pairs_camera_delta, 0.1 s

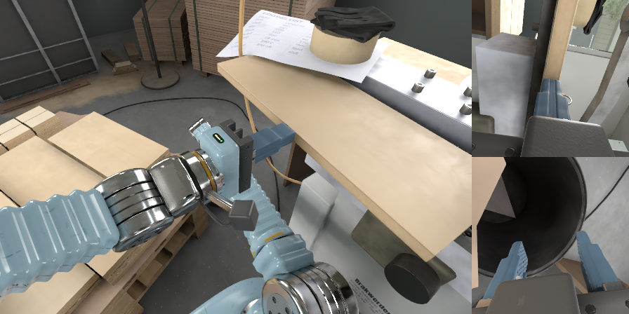R -87 -37 1135, 18 27 95, 19 -95 23, 60. L 68 -33 373, 82 -41 39, 0 -69 -73, 0. Camera 871, 0 -69 -73

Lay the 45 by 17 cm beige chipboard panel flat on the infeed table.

R: position x=+0 y=+0 z=+0 | L: position x=+13 y=-6 z=+6 rotation rx=+0.0 ry=-0.1 rz=+0.0 grip=+1
